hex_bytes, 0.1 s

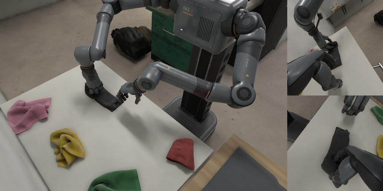R -265 789 794, -26 84 47, 42 54 -74, 28, tips 17 24 124, 25 69 125, 6 69 124, -14 68 121. L -62 750 656, -1 100 0, 88 1 -48, 43, tips 17 -17 124, 26 -76 125, 6 -77 125, -15 -77 121. Base. Camera 953, 0 74 67, 100 0 0

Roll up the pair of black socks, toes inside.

80480D7F77AC8007FDA5C7FE7E97FF8028147FF8008177FF7FF80F8008008008008008008008D3800800800800800800800800800800800800800800800
